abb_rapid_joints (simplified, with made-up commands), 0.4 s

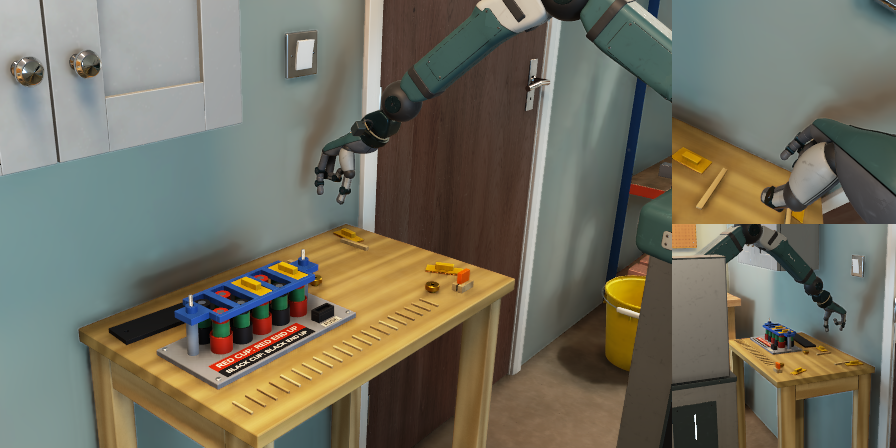R joints 80 47 86 7 23, 205 -677 136, 25 -6 -97, -15 -99 2, 29, tips 15 16 125, 15 77 125, 6 43 74. Torso joints 657. Base. Camera 1309 296 628, -71 -61 -35, -66 75 2
MoveAbsJ [80.1,47.0,85.7,6.8,23.4], v10, fine, tool0;
g_MoveTo 29.0;
Set_thumb [15.0,16.3,124.7];
Set_index [15.2,77.3,125.3];
Set_middle [6.5,43.3,74.1];
Set_torso [657.2];
Set_base [0.0,0.0,0.0];

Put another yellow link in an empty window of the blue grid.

MoveAbsJ [87.6,52.2,77.4,11.6,16.2], v300, fine, tool0;
g_MoveTo 29.2;
Set_thumb [14.7,16.5,124.0];
Set_index [15.2,77.7,125.3];
Set_middle [6.5,43.3,74.2];
Set_base [-0.2,0.0,0.0];
